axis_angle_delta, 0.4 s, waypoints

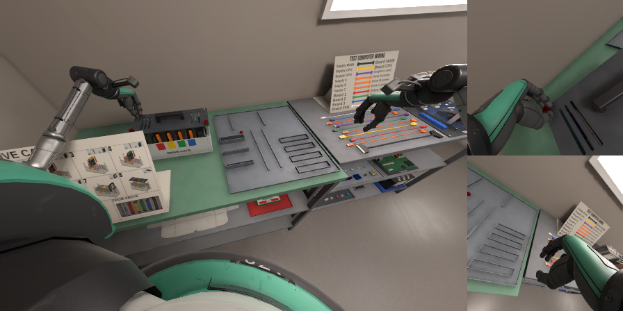R 609 -274 236, 0 -1 -100, 96 27 -1, 28, tips 15 25 124, 24 68 125, 7 68 125, -10 40 66, -21 39 60. L 505 576 182, -1 2 -100, -92 -39 0, 7, tips 16 -34 124, 23 -54 125, 6 -60 126, -10 -40 61, -21 -40 55. Base. Head 17 49. Camera 85 23 571, 61 19 -77, 28 -96 -1

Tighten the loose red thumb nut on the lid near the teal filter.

right position: 0.0 -0.1 0.0; rotation: 0.45 0.03 -0.89 0.3; gripper: 2.7; thumb: 0.0 0.0 0.0; index: 0.0 -0.1 0.0; middle: 0.0 0.0 0.0; ring: 0.0 0.0 0.0; little: 0.0 0.0 0.0
left position: 0.1 0.0 0.2; rotation: -0.01 0.00 -1.00 47.5; gripper: 0.0; thumb: -0.1 -1.2 -0.4; index: -0.1 0.5 -0.2; middle: 0.0 0.8 -0.3; ring: 0.0 0.0 -0.3; little: 0.0 0.0 -0.3
base: 0.0 0.0 0.0
head: 0.0 -0.1
